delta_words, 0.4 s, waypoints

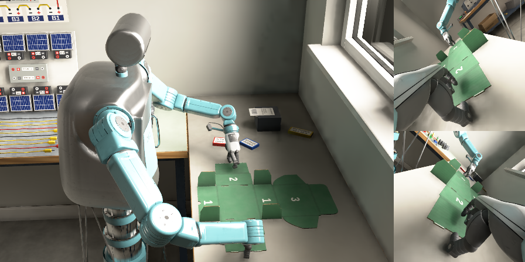R 143 1095 1199, 2 99 16, 14 -16 98, 30, tips 16 15 107, 16 78 107, 6 43 74. L 126 1095 1681, 3 99 -15, -20 16 97, 31, tips 16 -15 107, 16 -78 107, 6 -44 75. Base. Camera 1898, -1 48 88, 100 2 0

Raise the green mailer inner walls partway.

R down 2 away 8 tipaway 0 open 1t500500500i500500501m500500500 L down 2 near 8 ccw 1 close 1t500500500i500500501m500500499 B500500500
